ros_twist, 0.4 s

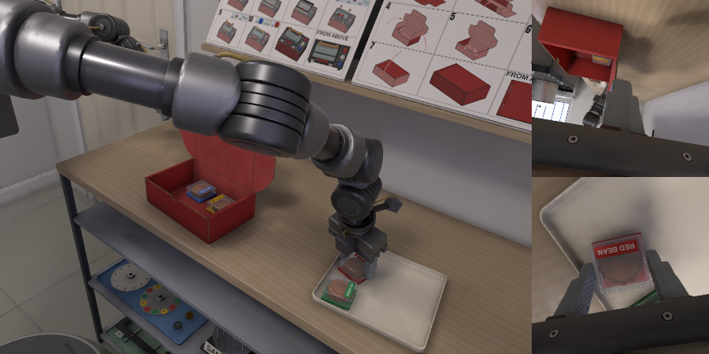R 555 -625 831, 27 -5 -96, -19 -98 0, 58. L 553 7 959, -1 -77 -64, 100 -1 0, 0. Base. Camera -77 -866 1417, 67 53 -52, 65 -75 7

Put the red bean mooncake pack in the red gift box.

right_twist: {linear: {x: -0.050, y: 0.053, z: 0.122}, angular: {x: 0.00, y: 0.01, z: 0.02}}
right_gripper: {position: 0.055}
left_twist: {linear: {x: 0.000, y: 0.000, z: 0.000}, angular: {x: 0.00, y: 0.00, z: 0.00}}
left_gripper: {position: 0.000}
cmd_vel: {linear: {x: 0.000, y: 0.000}, angular: {z: 0.000}}
